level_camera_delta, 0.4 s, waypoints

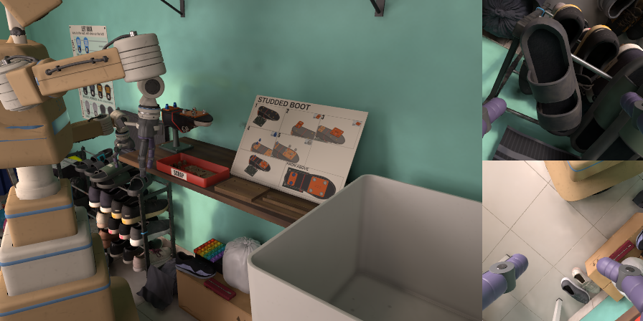R -269 396 997, -12 99 -6, 1 6 100, 60, tips 0 -39 146, 0 38 147. L -521 636 1631, 3 99 17, -99 1 13, 101, tips 0 59 146, 0 -58 147. Base. Camera 1269, 0 35 94, 100 0 0

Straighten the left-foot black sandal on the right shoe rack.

R500500500500500500499t500500500i500500500 L520533527492486501492t500498500i500501500
